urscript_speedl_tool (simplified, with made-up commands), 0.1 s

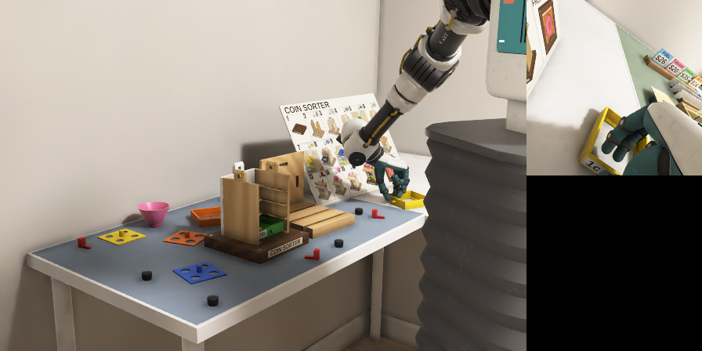R 354 486 1724, 15 99 5, 89 -16 43, 16, tips 15 31 125, 24 63 126, 6 62 126, -10 40 66, -21 39 59. Base. Camera 516, 0 24 97, 100 1 0

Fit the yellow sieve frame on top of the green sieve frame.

speedl(in_tool([-0.004, -0.012, 0.015, 0.00, 0.00, 0.00]), a=5)
rq_move(212)
set_thumb([0.000, 0.000, 0.000])
set_index([0.000, 0.000, 0.000])
set_middle([0.000, 0.000, 0.000])
set_ring([0.000, 0.000, 0.000])
set_little([0.000, 0.000, 0.000])
set_base([0.000, 0.000, 0.00])
